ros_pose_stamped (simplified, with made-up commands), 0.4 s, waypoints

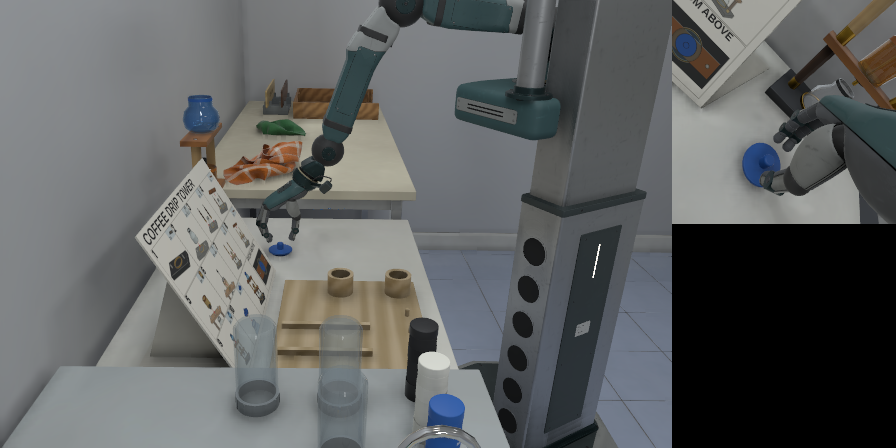R 304 553 46, 0 0 -100, 43 91 0, 38, tips 15 20 125, 24 72 126, 6 72 126. Base. Camera -892 1080 600, 81 -46 -37, -49 -87 2
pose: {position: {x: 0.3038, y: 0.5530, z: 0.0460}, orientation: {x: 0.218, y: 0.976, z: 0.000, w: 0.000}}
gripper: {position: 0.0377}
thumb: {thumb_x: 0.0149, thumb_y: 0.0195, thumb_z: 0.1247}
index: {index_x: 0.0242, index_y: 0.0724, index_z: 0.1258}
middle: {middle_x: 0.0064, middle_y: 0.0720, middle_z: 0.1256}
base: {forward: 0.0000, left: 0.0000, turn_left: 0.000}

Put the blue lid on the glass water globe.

pose: {position: {x: 0.3034, y: 0.5532, z: 0.0289}, orientation: {x: 0.217, y: 0.976, z: 0.001, w: 0.000}}
gripper: {position: 0.0232}
thumb: {thumb_x: 0.0150, thumb_y: 0.0277, thumb_z: 0.1237}
index: {index_x: 0.0232, index_y: 0.0644, index_z: 0.1247}
middle: {middle_x: 0.0064, middle_y: 0.0652, middle_z: 0.1246}
